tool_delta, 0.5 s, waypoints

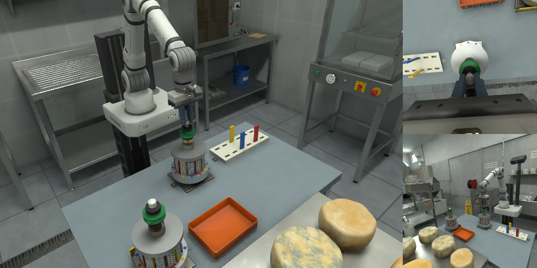R -71 509 882, 0 100 1, -79 0 -61, 19. Base. Camera 777, -2 54 84, 100 4 0

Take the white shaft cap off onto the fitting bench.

R489521474500500500481 B500500500
